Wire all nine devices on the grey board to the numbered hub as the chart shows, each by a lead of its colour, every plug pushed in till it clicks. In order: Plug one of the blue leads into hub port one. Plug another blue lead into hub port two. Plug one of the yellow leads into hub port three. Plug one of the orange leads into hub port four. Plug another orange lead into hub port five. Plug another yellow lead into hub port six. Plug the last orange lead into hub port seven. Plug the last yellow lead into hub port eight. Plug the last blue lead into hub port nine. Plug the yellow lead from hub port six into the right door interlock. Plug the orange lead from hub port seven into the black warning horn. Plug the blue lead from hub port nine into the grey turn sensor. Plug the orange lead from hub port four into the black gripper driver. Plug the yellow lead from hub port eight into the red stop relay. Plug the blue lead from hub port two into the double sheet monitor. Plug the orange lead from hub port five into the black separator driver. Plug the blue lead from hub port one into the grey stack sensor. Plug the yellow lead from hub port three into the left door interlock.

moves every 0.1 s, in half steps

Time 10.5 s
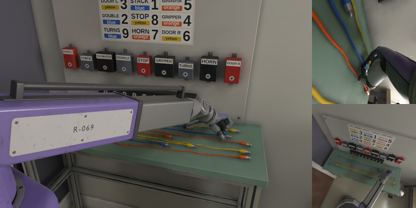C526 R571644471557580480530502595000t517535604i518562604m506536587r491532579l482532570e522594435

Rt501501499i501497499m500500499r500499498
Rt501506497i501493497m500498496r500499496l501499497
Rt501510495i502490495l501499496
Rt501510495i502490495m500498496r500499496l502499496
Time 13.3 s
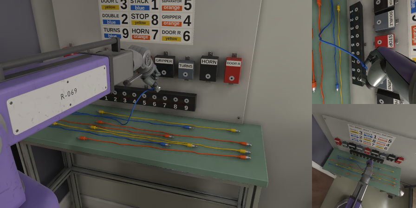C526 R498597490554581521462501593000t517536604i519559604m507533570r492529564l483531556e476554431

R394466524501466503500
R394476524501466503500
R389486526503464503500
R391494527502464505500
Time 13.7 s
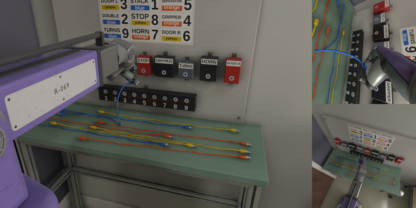C526 R475593496546582534441499581000t517536604i519559604m507533570r492529564l483531556e465550433

R392502529501464504500
R394510530501466503500
R396520535503466503500
R401530539502464505500
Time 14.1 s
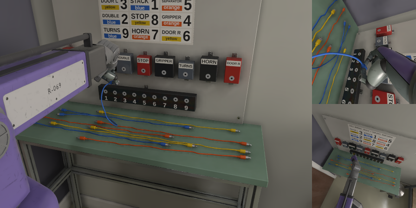C526 R452597503536582545424498564000t517536604i519559604m507533570r492529564l483531556e454552439

R415546546502464505500
R431562552503464503500
R446572561501464503500
R461574569501466503500
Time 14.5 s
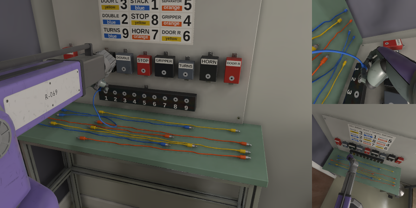C526 R438610515522582552410497544000t517536604i519559604m507533570r492529564l483531556e449562452

R476566572503474503500
R489552566503486503500
R498536554501494503500
R501522539
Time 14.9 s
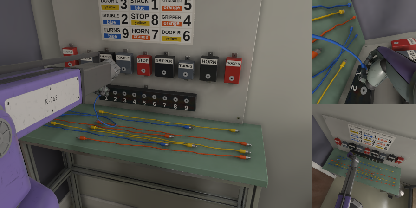C526 R435620528516582554406495535000t517536604i519559604m507533570r492529564l483531556e451573468

R501508520
R501500504t501507496i501494496
Rt501504498i500496498
hold
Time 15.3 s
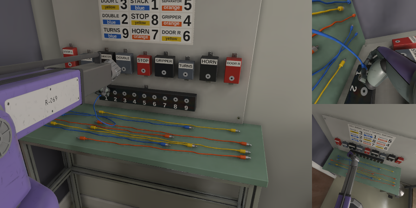C526 R435621530516582555406495535000t518536604i519560604m507533570r492529564l483531556e451574471

hold
hold
hold
hold
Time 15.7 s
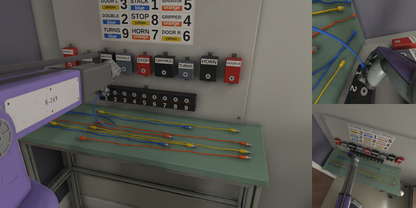C526 R435621530516582555406495535000t518536604i519560604m507533570r492529564l483531556e451574471

hold
hold
hold
hold
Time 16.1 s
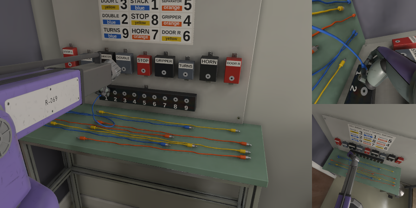C526 R435621530516582555406495535000t518536604i519560604m507533570r492529564l483531556e451574471

hold
hold
R504496501
R507494505t500506497i501493496
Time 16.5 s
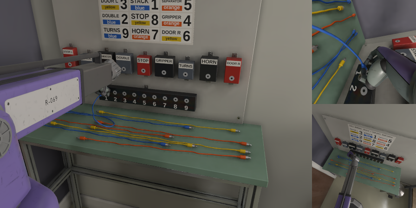C526 R436621530516582555406495535000t518536604i519560604m507533570r492529564l483531556e451574471

R507494509502500501500
R505496510t500507496i502492495
R503496510i502492496
R504496508
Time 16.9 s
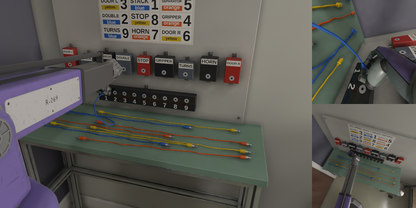C526 R437621532516582555406495535000t518536604i520559603m507533570r492529564l483531556e452574473

hold
R501498503t500510495i501492495
Rt501511494i501490494
Rt501513493i501489493
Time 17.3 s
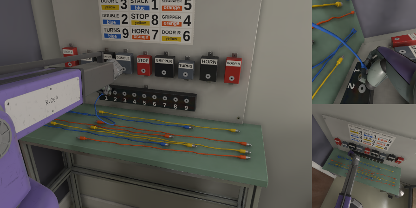C526 R437620533516582555406495535000t518536604i520558603m507533570r492529564l483531556e452574474

Rt501515492i502488493
Rt501516490i502487491
Rt501517489i503486491
hold
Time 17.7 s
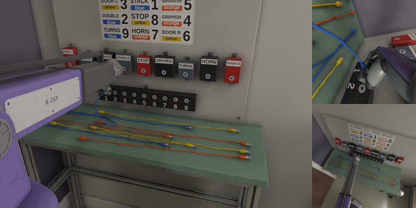C526 R437621533516582555406495535000t518536604i520558603m507533570r492529564l483531556e452574474

hold
hold
hold
hold
hold
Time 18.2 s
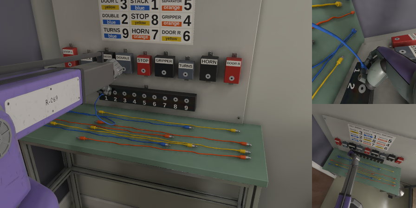C526 R437621533516582555406495535000t518536604i519558603m507533570r492529564l483531556e452574474

hold
hold
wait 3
R503498503t502519487i503485490
R504498508t502521485i503484489
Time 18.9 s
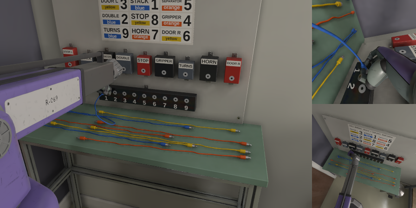C526 R437621533516582555406495535000t518536604i519558603m507533570r492529564l483531556e452574474

R505498510
R506498513i503483489
R507498515
R507500517
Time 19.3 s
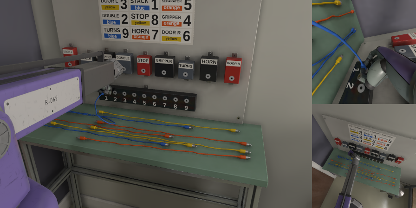C526 R437620534516582555406495535000t520536604i520558602m507533570r492529564l483531556e453574475

hold
R506500508
hold
hold
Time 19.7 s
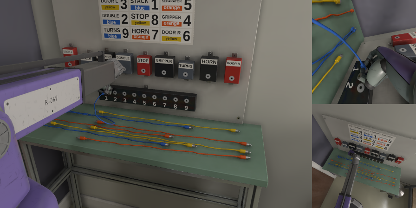C526 R437620535516582555406495535000t520536604i520558602m507533570r492529564l483531556e453574476

R503498499
hold
Rt500521484
hold
R501498498
hold
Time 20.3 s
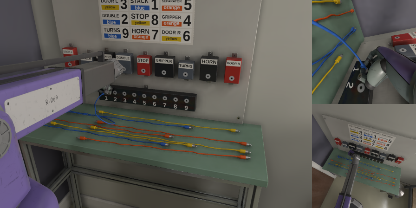C526 R437621535516582555406495535000t519536605i520558603m507533570r492529564l483531556e453574476

hold
hold
hold
R501498498
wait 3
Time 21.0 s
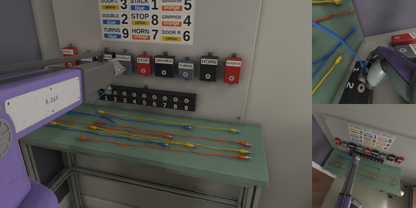C526 R437621535516582555406495535000t518536605i520558603m507533570r492529564l483531556e453574475

Rt500514491i501489494r500500499
Rt500503499i500498499r500500499
Rt500499500i499500500r499500500
Ri496501500r499500500
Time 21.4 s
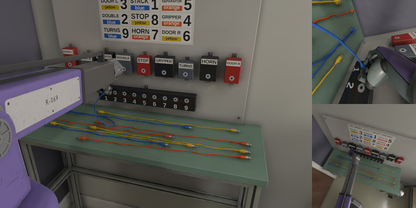C526 R437621534516582555406495535000t518535605i521560604m507533570r492529564l483531556e453574475

Rt500499500r500500499
Rt500499500i499501500r500500499
Rt500495501i499504500
Rt499493501i499507501m500501507r500500504l500500502
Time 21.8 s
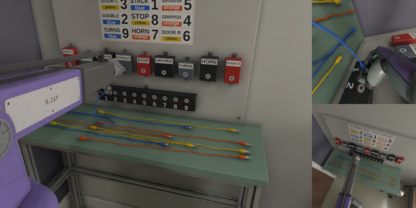C526 R437621535516582555406495535000t518532606i519562604m507533570r492529565l483531556e453574475

Ri498506500m500501511r500499506l500500509
Rt499498498i498502500m499502511r499501509l500499509
R501494492t500501498i499500500m499503508l499501507
R501486479m500501503l500500503
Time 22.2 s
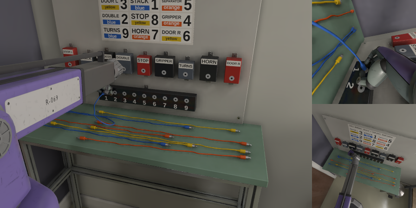C526 R437620534516582555406495535007t518529604i518566605m506535583r491530574l482531565e453574475

R508478460501502498500m500501503r500501503l500501502
R518474437501508498500m500501503r500501503l500501502
R535478425500516500500l500501502
R556486437500526500500m500501502r500501502l500501504
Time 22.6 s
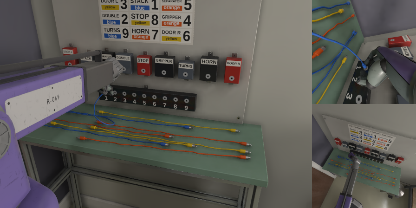C526 R442616522521582554409495542007t518529604i518566605m506536585r491531577l482532567e454570463

R573494452498534499500
R578500456499538497500
R578502454499540497500
R579502452499540497500
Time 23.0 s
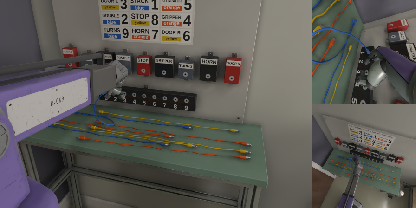C526 R459617512535582546424496565007t518529604i518566605m507536586r491531578l482532570e458570451

R583502451499540497500l500500501
R585502454499540497500
R587502459499540497500
R589502464499540497500
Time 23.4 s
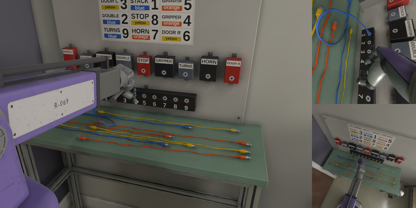C526 R477617503547582534445497583007t518529604i518566605m507536586r491531579l482532570e464570441

R590502468499538497500
R592502474499538497500
R594500476499540497500
R594500481499540496500
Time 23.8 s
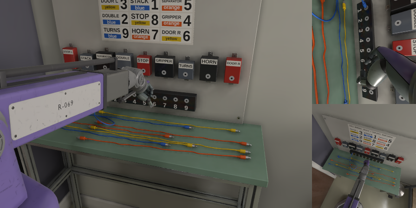C526 R496618497554582519470498595007t518529604i518566605m507536586r491531579l482532570e471570439

R593500482498540495500
R595502485497540497500
R595504485499540497500
R595512485499540497500
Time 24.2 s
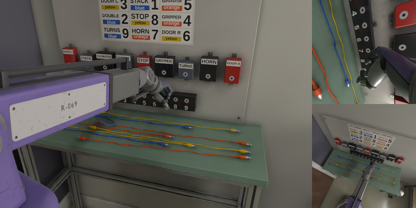C526 R515619493559581502497499600007t518529604i518566605m507536586r491531579l482532570e479571441

R592522486499540496500
R585534488499540496500
R574544490499536497500
R554552492499528497500
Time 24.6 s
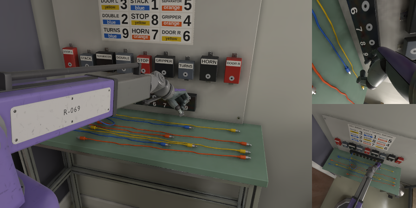C526 R531627490558580487523500597007t518529604i518566605m507536586r491531579l482532570e488577447

R534554493499520497500
R518546496
R507532498
R503514499
